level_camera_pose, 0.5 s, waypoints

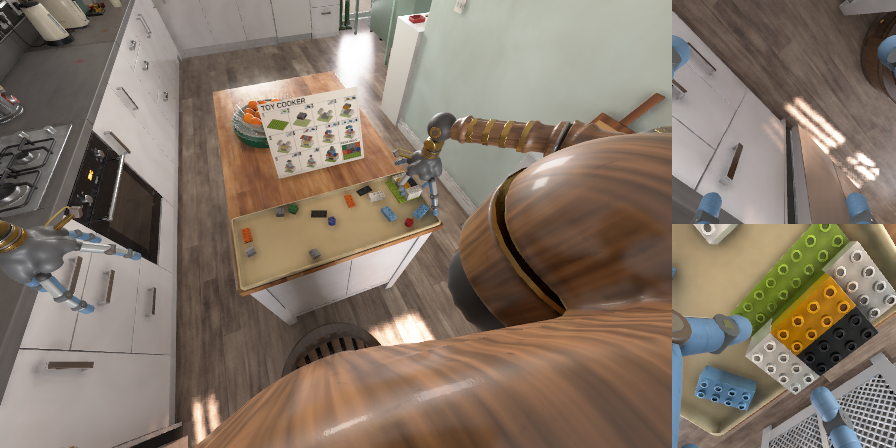R 321 706 608, 0 100 0, 93 0 38, 82, tips 0 -51 178, 142 0 161, 0 51 179, -140 0 162. L -684 602 216, 0 100 0, 91 0 42, 195, tips 0 110 179, 110 0 179, 0 -110 179, -110 0 179. Camera 765, 0 85 52, 100 0 0
R580677402500600500593500538082t500500500i500500500m500500500r500500500 L329650304500600500591500542195t500500500i500500500m500500500r500500500

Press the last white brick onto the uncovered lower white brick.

R580677402500600500593500537083t500500499i505500496r493500495 L329651304
